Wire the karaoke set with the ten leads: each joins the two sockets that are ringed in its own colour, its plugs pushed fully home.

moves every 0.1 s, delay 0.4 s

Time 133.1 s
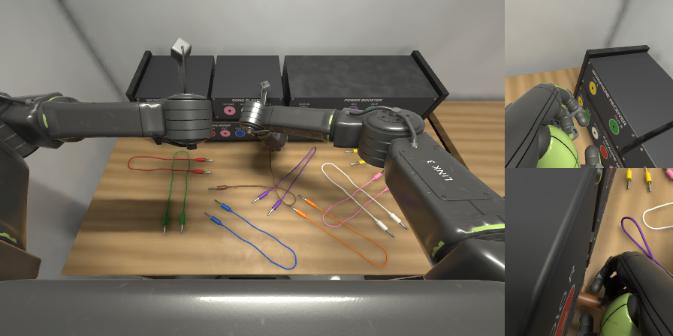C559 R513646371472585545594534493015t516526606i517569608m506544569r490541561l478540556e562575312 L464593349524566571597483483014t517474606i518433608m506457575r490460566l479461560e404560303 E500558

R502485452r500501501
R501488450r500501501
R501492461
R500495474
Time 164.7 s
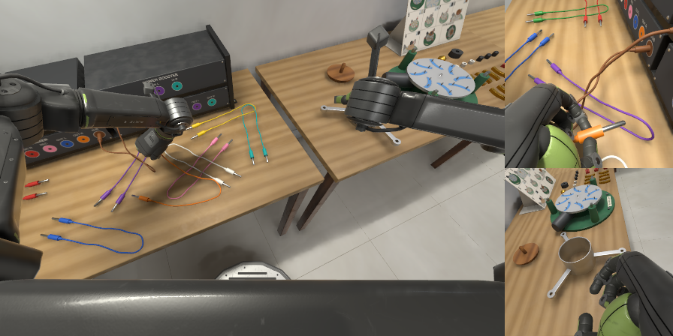C559 R561593358475566571597517517014t517527606i517568608m506544574r490540566l478539559e616558289 L421641358479586547579487559001t518464606i519443608m506454561r490458555l478458550e409555307 E500558

Ll501500500
Lt503477484i505522483m500500499r500499499l500500499
Lt502481488i504520487m500499498r500499498l500499498
Lt501485491i503516490
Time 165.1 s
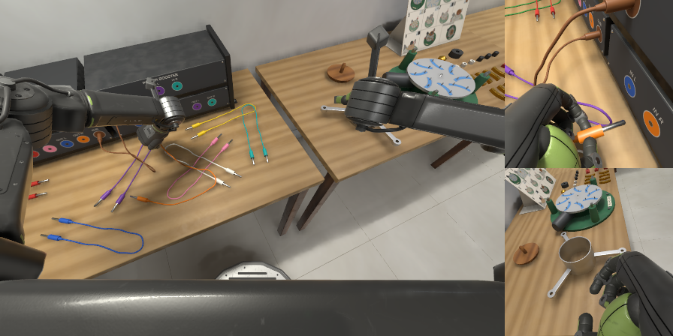C559 R561593358475566571597517517014t517527606i517568608m506544574r490540566l478539559e616558288 L419646373493585552590483540000t518464606i519443607m506455562r490457556l478458551e411557307 E500558

Lt502486492i503515491m501500500r499500500l501500500
L500499501499500499500
L501500504498500499500
L501501508496500498500m499501501r500500501
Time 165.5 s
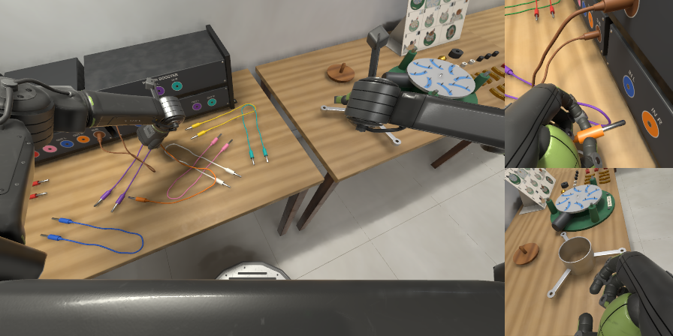C559 R561593358475566571597517517014t517527606i517568608m506544574r490540566l478539559e616558288 L418646373493585552590483540000t518464606i519443608m506454561r490456555l477458550e411558307 E500558

L501502511495499498500
L499501511496499498500
L499500508497500499500
L499499504
